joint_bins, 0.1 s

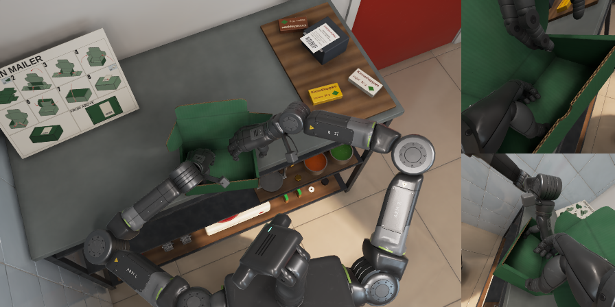R joints 137 26 -119 95 -28 42 136, 482 19 978, 1 12 -99, 7 99 12, 59, tips 15 6 124, 21 79 125, 4 79 125, -12 80 122, -27 81 110. L joints 80 48 -57 121 62 -85 41, 494 149 878, -2 1 -100, -92 40 3, 58, tips 15 -10 125, 21 -82 126, 4 -83 125, -13 -85 121, -28 -87 109. Torso joints 168. Base. Camera -51 112 2191, 41 -3 -91, -17 -99 -4

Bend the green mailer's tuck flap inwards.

124 139 133 132 133 125 125 135 128 128 128 128 128 128 128 128 128 128 128 128 128 128 128 128 128 128 128 128 128 128 164 128 128 128 128 128 128 128 128 128 128 128 128 128 128 128 128 128 128 128
